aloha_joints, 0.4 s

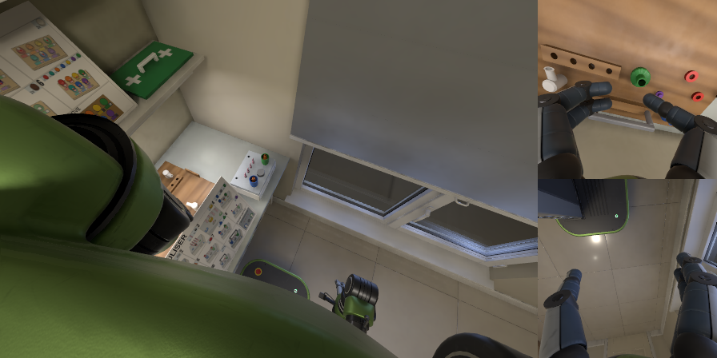R joints -1 -38 112 0 -108 0, 152 -219 70, 11 0 -99, 99 0 11, 126, tips 0 -75 146, 12 74 147, -12 74 147. L joints 70 19 68 -35 -107 -64, 188 676 126, 1 0 -100, -99 -17 -1, 38, tips 0 28 130, 12 -27 131, -12 -26 131. Torso joints 785. Base. Head 25 62. Camera 89 30 991, 43 20 -88, 42 -91 0
[1.214, 0.330, 1.195, -0.605, -1.859, -1.122, 0.30, 0.000, 0.028, 0.130, 0.012, -0.027, 0.131, -0.012, -0.026, 0.131, -0.009, -0.665, 1.962, 0.003, -1.888, 0.005, 1.00, 0.000, -0.075, 0.146, 0.012, 0.074, 0.147, -0.012, 0.074, 0.147, 0.785, 0.000, 0.000, 0.000, 0.436, 1.082]

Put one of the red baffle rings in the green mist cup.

[1.474, 0.252, 1.237, -0.612, -1.839, -1.089, 0.30, 0.000, 0.028, 0.130, 0.012, -0.027, 0.131, -0.012, -0.027, 0.131, -0.011, -0.665, 1.962, 0.004, -1.888, 0.008, 1.00, 0.000, -0.075, 0.146, 0.012, 0.074, 0.147, -0.012, 0.074, 0.147, 0.785, 0.000, 0.000, 0.000, 0.437, 1.082]
